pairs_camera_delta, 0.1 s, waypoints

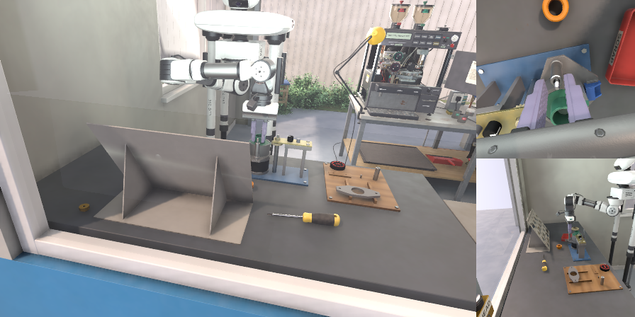R 69 -70 993, -4 90 43, -98 -12 15, 22. Base. Camera 517, 4 -90 -43

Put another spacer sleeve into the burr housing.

position x=+76 y=-30 z=-12 rotation rx=+0.1 ry=+0.0 rz=+0.0 | base forward=-1 left=+0 turn_left=+0.0
